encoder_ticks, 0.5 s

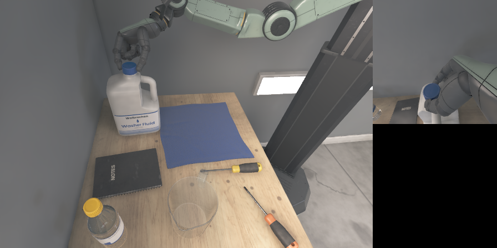R joints 59 50 52 41 -61 10, 647 -592 269, 63 38 -68, 51 -86 0, 25, tips 20 25 149, 21 84 150, 8 54 76, -14 51 67. Torso joints 801. Camera 999 -117 594, -58 -39 -72, -60 80 5
2718,2613,2637,2520,1352,2162,25,20,25,149,21,84,150,8,54,76,-14,51,67,801

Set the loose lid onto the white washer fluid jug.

2635,2479,2887,2155,1418,2622,10,21,46,144,24,62,144,8,54,76,-14,51,67,800
